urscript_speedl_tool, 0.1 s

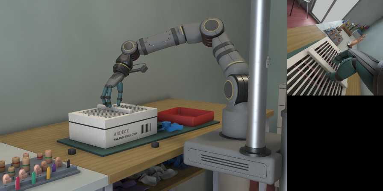R -111 251 1421, 0 100 0, -66 0 -75, 35, tips 13 16 104, 18 62 105, 3 64 105. Base. Camera 385, 0 15 99, 100 1 0

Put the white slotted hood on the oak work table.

speedl(in_tool([0.003, 0.000, 0.029, 0.00, 0.00, 0.00]), a=5)
rq_move(168)
set_thumb([0.000, 0.000, 0.000])
set_index([0.000, 0.000, 0.000])
set_middle([0.000, -0.010, 0.000])
set_base([0.000, 0.000, 0.00])
